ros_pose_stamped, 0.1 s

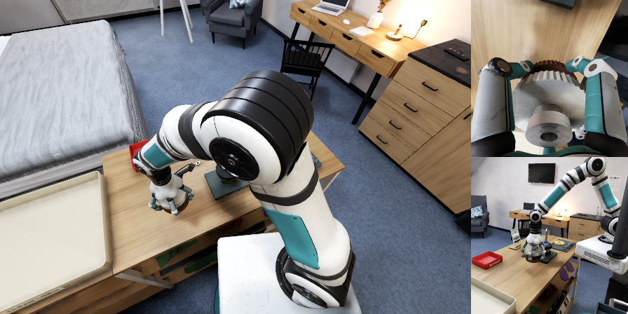R 348 378 130, 0 -1 -100, -93 36 -1, 95, tips 0 -55 146, 52 -17 147, 33 45 147, -33 46 147, -55 -18 147. Base. Head -5 54. Camera 14 182 821, 59 -6 -81, -9 -100 0
pose: {position: {x: 0.3481, y: 0.3776, z: 0.1301}, orientation: {x: 0.565, y: -0.825, z: 0.004, w: 0.001}}
gripper: {position: 0.0950}
thumb: {thumb_x: 0.0000, thumb_y: -0.0545, thumb_z: 0.1465}
index: {index_x: 0.0518, index_y: -0.0170, index_z: 0.1466}
middle: {middle_x: 0.0325, middle_y: 0.0454, middle_z: 0.1466}
ring: {ring_x: -0.0327, ring_y: 0.0456, ring_z: 0.1466}
little: {little_x: -0.0548, little_y: -0.0177, little_z: 0.1465}
base: {forward: 0.0000, left: 0.0000, turn_left: 0.000}
head: {pan: -0.093, tilt: 0.940}

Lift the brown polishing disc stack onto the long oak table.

pose: {position: {x: 0.3262, y: 0.4142, z: 0.0933}, orientation: {x: 0.565, y: -0.825, z: 0.001, w: -0.001}}
gripper: {position: 0.0802}
thumb: {thumb_x: 0.0000, thumb_y: -0.0326, thumb_z: 0.1417}
index: {index_x: 0.0228, index_y: -0.0041, index_z: 0.1386}
middle: {middle_x: 0.0129, middle_y: 0.0169, middle_z: 0.1376}
ring: {ring_x: -0.0132, ring_y: 0.0192, ring_z: 0.1386}
little: {little_x: -0.0237, little_y: -0.0059, little_z: 0.1385}
head: {pan: -0.091, tilt: 0.940}
